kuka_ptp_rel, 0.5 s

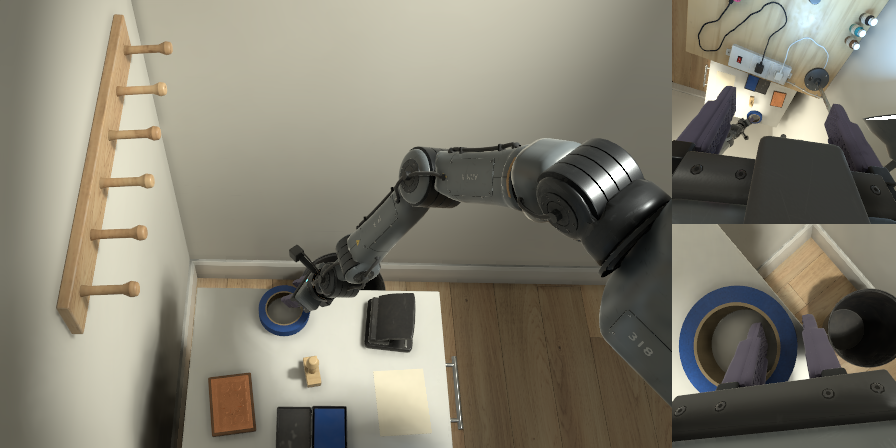R joints -4 48 -55 47 2 -24 -51, 200 -643 19, 19 -48 -86, -93 -38 0, 38. L joints 134 -6 -128 58 -71 60 -141, 570 -5 765, 4 -10 -99, 91 -40 8, 94. Torso joints 620. Base. Camera 649 -47 1562, -35 -38 -86, -79 61 6

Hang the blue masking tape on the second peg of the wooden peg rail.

R: PTP_REL {A1 -0.12, A2 0.03, A3 -0.03, A4 0.14, A5 0.10, A6 -0.06, A7 0.01}
R: GRIP(32.5)
